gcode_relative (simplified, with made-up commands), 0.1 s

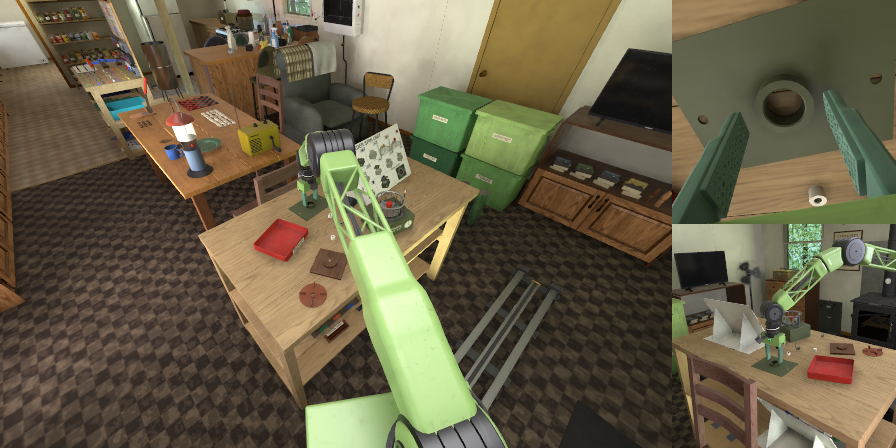R 1119 160 33, 0 1 -100, 64 -77 0, 62. Base. Head -8 43. Camera 21 183 892, 72 -10 -68, -14 -99 0

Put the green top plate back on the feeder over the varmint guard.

G91 G1 X-0.4 Y-0.4 Z-6.9
